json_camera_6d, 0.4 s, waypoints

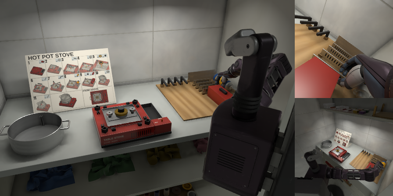R 414 -67 1398, -16 85 50, -30 -53 79, 15, tips 13 26 105, 20 53 105, 6 53 105, -8 34 56, -18 33 50. Base. Camera 643, 1 -88 -47
{"arm": {"position": [0.414, -0.067, 1.398], "rotation": [-0.940, 0.019, -0.339, -0.297, -0.530, 0.794], "gripper": 0.015, "thumb": [0.013, 0.026, 0.105], "index": [0.020, 0.053, 0.105], "middle": [0.006, 0.053, 0.105], "ring": [-0.008, 0.034, 0.056], "little": [-0.018, 0.033, 0.050]}, "base": [0.000, 0.000, 0.000]}

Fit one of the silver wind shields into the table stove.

{"arm": {"position": [0.414, -0.063, 1.401], "rotation": [-0.941, 0.020, -0.338, -0.297, -0.530, 0.794], "gripper": 0.013, "thumb": [0.013, 0.029, 0.105], "index": [0.020, 0.051, 0.105], "middle": [0.006, 0.050, 0.105], "ring": [-0.008, 0.034, 0.055], "little": [-0.018, 0.033, 0.050]}, "base": [0.000, 0.000, 0.000]}
